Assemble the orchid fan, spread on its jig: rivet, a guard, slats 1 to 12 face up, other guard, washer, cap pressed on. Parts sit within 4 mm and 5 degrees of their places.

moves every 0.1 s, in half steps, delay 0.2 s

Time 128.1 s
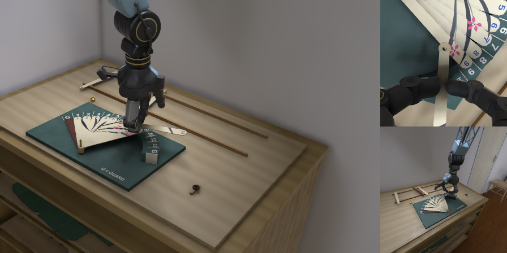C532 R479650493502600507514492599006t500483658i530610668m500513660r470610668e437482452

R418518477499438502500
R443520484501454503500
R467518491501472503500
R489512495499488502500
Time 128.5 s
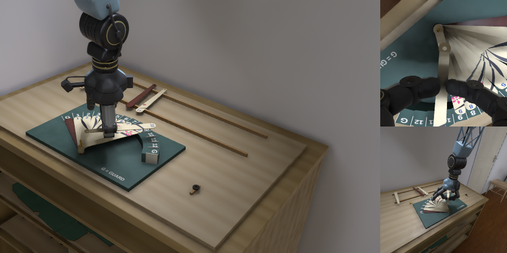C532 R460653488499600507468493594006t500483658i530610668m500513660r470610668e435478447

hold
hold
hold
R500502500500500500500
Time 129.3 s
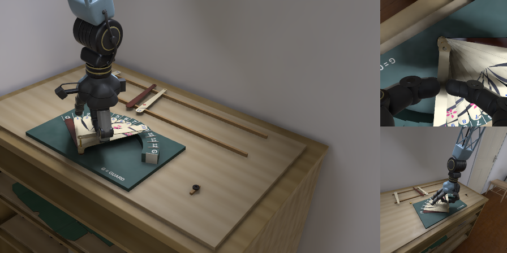C532 R458655487497600506460493591006t500483658i530610668m500513660r470610668e437479447

R500516500
R500518500501500498500
R500520500
R500518500
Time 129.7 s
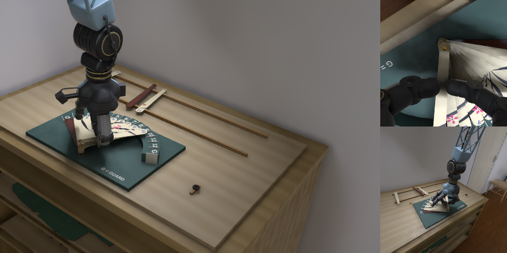C532 R458659487497600506460493591006t500483658i530610668m500513660r470610668e439481449

R501510498
hold
hold
hold
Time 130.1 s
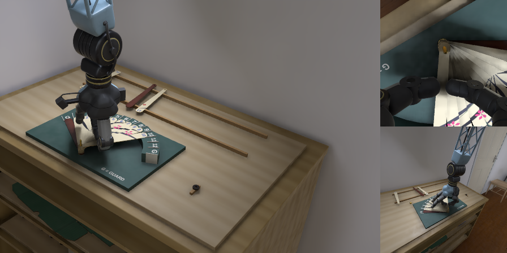C532 R458662487498600506460493591006t500483658i530610668m500513660r470610668e440484451

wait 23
Rt500502499m500497498
Rt500501500m500499500
Rt500499500m500501500
hold
Rt500498500m500502500
Rt500498500m500502500
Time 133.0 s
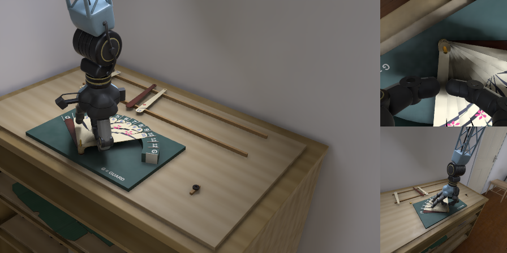C532 R458662487498600506460493591006t500483658i530610668m500513660r470610668e440484451

Rt500495500m500505500
Rt500497500
hold
Rm500501500
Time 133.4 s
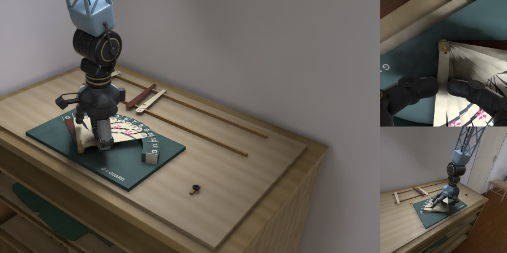C532 R458662487498600506460493591011t500481658i530610668m500515660r470610668e440484451

hold
R500496500
R501490503500504500500
R503484504500514500500i500504497r500504497
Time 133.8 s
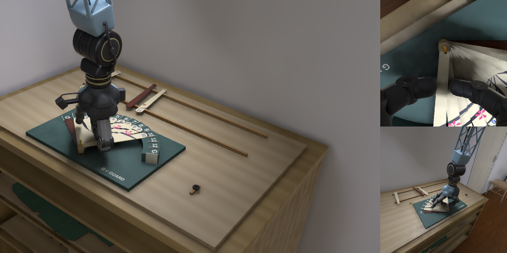C532 R458662487498600506460493591015t500479658i530610668m500518660r470610668e440484451

R510480511500534500500t500501500i500509494r500509494
R518478522498560499500i500511492r500511492
R529482533497580501500i500509493r500509493
R537486544496588500500i500505495r500506495
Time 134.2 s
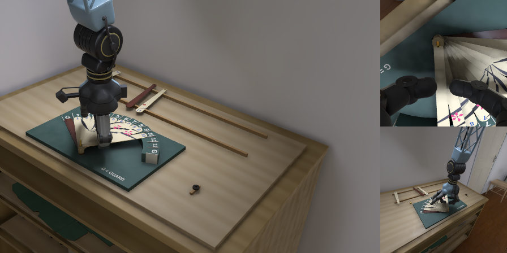C532 R459658489499600507475493597015t500479658i530617663m500518660r470617664e438482451

R545492550496592500500i500503497
R545496554496592498500i500502498r500502498
R542500551498588499500i500502499
R538500542498580499500
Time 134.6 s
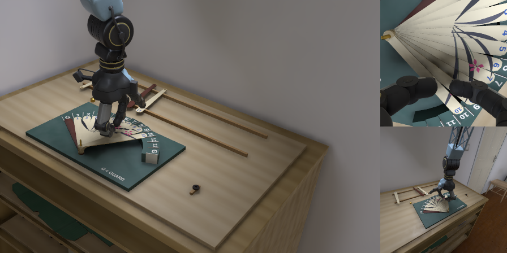C532 R467656498502600504536496593015t500480658i530623658m500518660r470624657e430482460

R528500531498566499500r500503497
R516500518500542500500e478514534
R506500510500522500500e487506518
Re495502506
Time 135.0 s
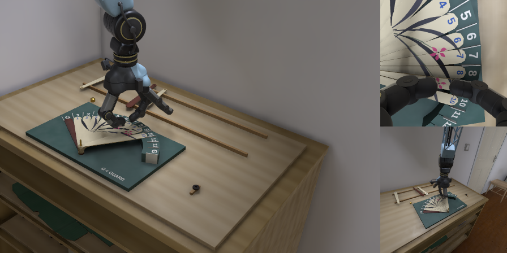C532 R473656506503600502578497562015t500480658i530625657m500518660r470621660e424487472

R502500501
Rr500504496
hold
hold
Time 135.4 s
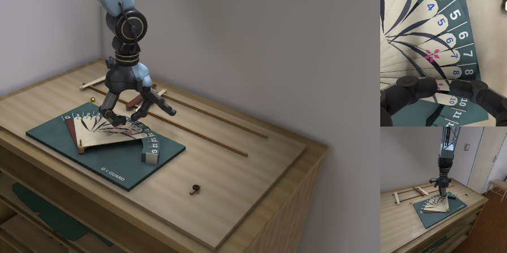C532 R474656506503600502582497558015t500480658i530625657m500518660r470622660e422488474

R496510498
R495522496
R497528496
R498524499
R500516500
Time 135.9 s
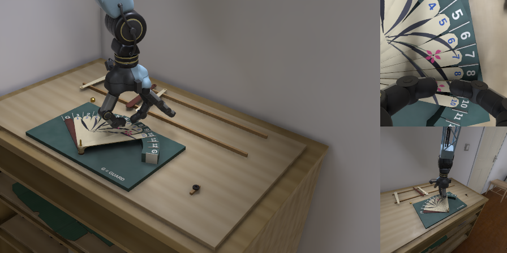C532 R474657506503600502581497558015t500480658i530625657m500518660r470622660e423489475

R501510498
R504506497
R503504495500502500500
R505504494t500499501m500501501
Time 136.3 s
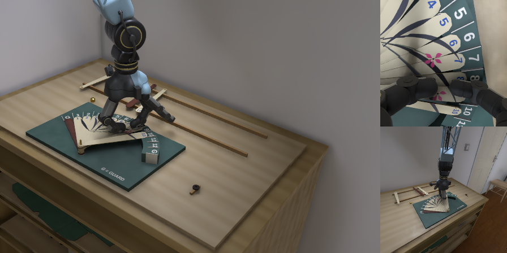C532 R473661506503600502581497558014t500480657i530625657m500518660r470622660e425491476

R505504494500504500500
R503504495
R501502498
R500498500
